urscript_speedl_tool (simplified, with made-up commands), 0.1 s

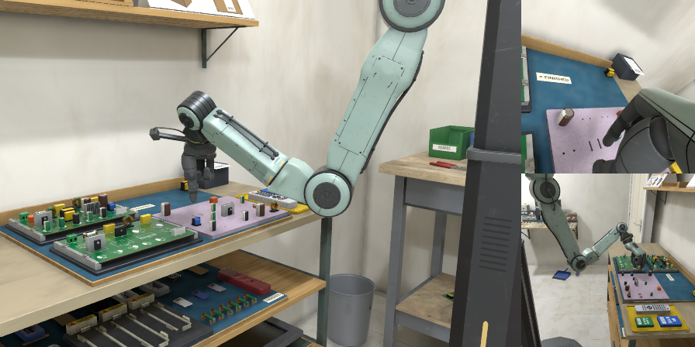R -167 320 1251, -1 100 5, -4 -5 100, 11, tips 20 35 149, 21 78 150, 8 52 90, -14 49 79. Base. Camera 418, 0 21 98, 100 -1 0

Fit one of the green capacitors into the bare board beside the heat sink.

speedl(in_tool([-0.115, 0.200, 0.012, 0.00, -0.01, 0.56]), a=5)
rq_move(230)
set_thumb([0.000, 0.000, 0.000])
set_index([0.000, 0.000, 0.000])
set_middle([0.000, 0.000, 0.000])
set_ring([0.000, 0.000, 0.000])
set_base([0.000, 0.000, 0.00])
